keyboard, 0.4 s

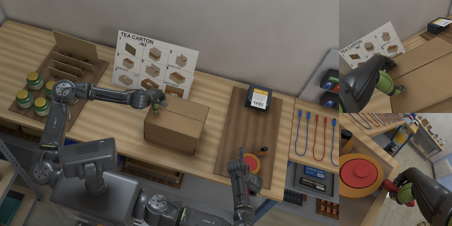R 478 1536 555, 0 100 0, 98 0 -22, 17, tips 16 29 124, 21 62 125, 4 60 125, -13 59 122, -28 57 109. L 51 1372 870, 24 97 -3, -31 5 -95, 66, tips 16 -9 124, 21 -90 126, 4 -91 125, -12 -89 121, -28 -93 108. Base. Camera 1582, 6 85 52, 100 -7 0

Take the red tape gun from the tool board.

R> a10 f1 s34 e2 x15 thumb -1 0 0 L> z5
